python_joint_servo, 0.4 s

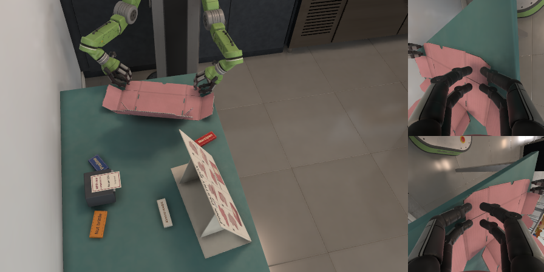R joints 21 -20 63 56 89 -135 -51, 461 -185 34, 7 61 -79, 0 79 62, 13, tips 18 -14 146, 18 15 146, -18 14 147, -18 -14 146. L joints 21 -22 64 57 89 -134 -51, 459 179 34, 8 -63 -78, -1 78 -63, 13, tips 18 14 147, 18 -15 147, -18 -14 147, -18 14 146. Torso joints 669. Base. Camera 1804 252 1428, -60 -1 -80, -8 100 4
right.servo_j([0.373, -0.356, 1.103, 0.985, 1.552, -2.355, -0.887])
right.gripper.move(0.013)
right.move_thumb(0.018, -0.014, 0.146)
right.move_index(0.018, 0.015, 0.146)
right.move_middle(-0.018, 0.014, 0.147)
right.move_ring(-0.018, -0.014, 0.146)
left.servo_j([0.371, -0.379, 1.113, 0.989, 1.553, -2.334, -0.887])
left.gripper.move(0.013)
left.move_thumb(0.018, 0.014, 0.147)
left.move_index(0.018, -0.015, 0.147)
left.move_middle(-0.018, -0.014, 0.147)
left.move_ring(-0.018, 0.014, 0.146)
torso.move(0.669)
base.move(0.000, 0.000, 0.000)

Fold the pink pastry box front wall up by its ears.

right.servo_j([0.260, -0.320, 1.090, 1.013, 1.334, -2.377, -0.831])
right.move_middle(-0.018, 0.014, 0.146)
left.servo_j([0.261, -0.333, 1.107, 1.003, 1.339, -2.374, -0.826])
left.move_middle(-0.018, -0.015, 0.147)
left.move_ring(-0.018, 0.014, 0.147)
